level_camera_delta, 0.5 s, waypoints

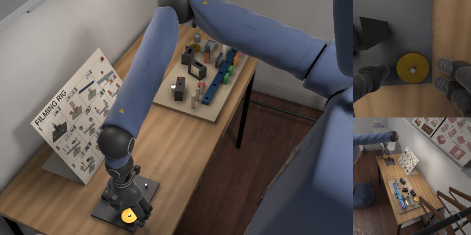R -151 1107 611, 1 100 0, 87 -1 -49, 66, tips 0 -45 176, 15 44 178, -15 44 178. Base. Camera 1156, 0 73 68, 100 0 0

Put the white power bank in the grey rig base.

R509395521500507501505t500498500i500503500m500503500 B500500500
